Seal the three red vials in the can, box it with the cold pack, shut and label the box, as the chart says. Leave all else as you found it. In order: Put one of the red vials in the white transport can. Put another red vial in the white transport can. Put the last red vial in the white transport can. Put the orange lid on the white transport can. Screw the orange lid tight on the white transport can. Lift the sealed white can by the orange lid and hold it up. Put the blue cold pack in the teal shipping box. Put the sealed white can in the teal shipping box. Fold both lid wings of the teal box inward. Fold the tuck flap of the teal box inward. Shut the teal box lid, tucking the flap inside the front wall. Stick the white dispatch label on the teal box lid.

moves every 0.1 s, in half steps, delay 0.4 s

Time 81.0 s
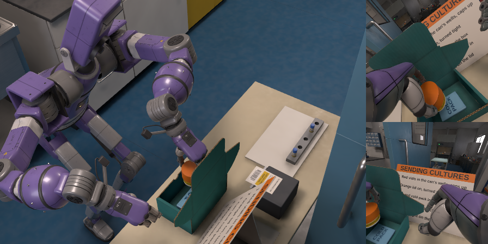C547 R460768419536586536580491441017t515523624i515566626m506543574r490540566e357756440 L487779460500600500419500559037t515489624i516418626m506455563r490457556e479738550

Rt500505500
Rt500505500
Rt500505500
Rt500505500 L502498499
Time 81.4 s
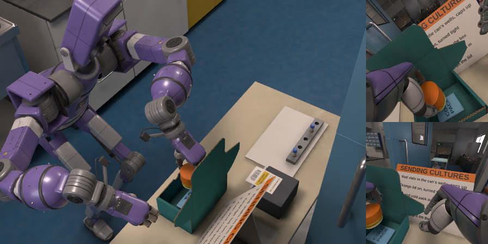C547 R460768419536586536580491441008t515528624i516559626m506543574r490540566e357756440 L486779460500600500419500559037t515489624i516418626m506455563r490457556e479738549

Rt500505500
Rt500504499i500495498
Rt500502500i499500500
hold
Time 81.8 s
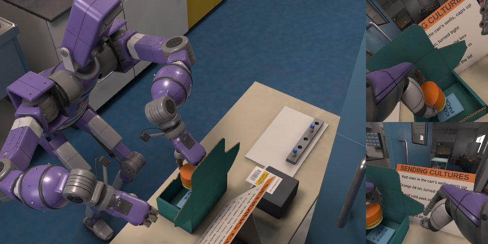C547 R460768419536586536580491441001t515534625i517557626m506543574r490540566e357756440 L487779459500600500419500559037t515489624i516418626m506455563r490457556e479738549

R509500491502500499500 L500510500
R523502474505500497500i500501500 L500528500
R539504457510500493500 L502548499
R551502445512500492500 L502558499e508524498
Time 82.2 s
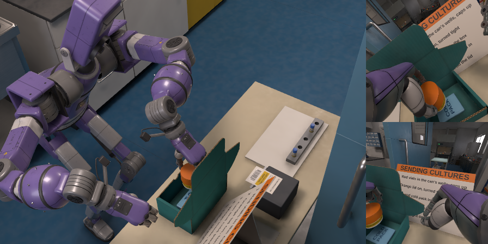C547 R460768419536586536580491441000t515537624i516556626m506543574r490540566e357756440 L487779459500600500419500559037t515489624i516418626m506455563r490457556e479738549

R558510450512500492500 L500562500e508522503
R561524471509500491500 L500560500
R556536496505500493500 L500556500
R544538517 L500544500
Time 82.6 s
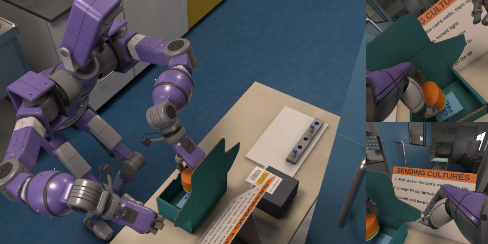C547 R468768411539582541580492441000t515537625i516556626m506543574r490540566e368756440 L487788459500600500419500559037t515489624i516418626m506455563r490457556e481742549

R530534526 L498536501
R520526524 L500526500
R511516515e497500499 L500518500
R504508505
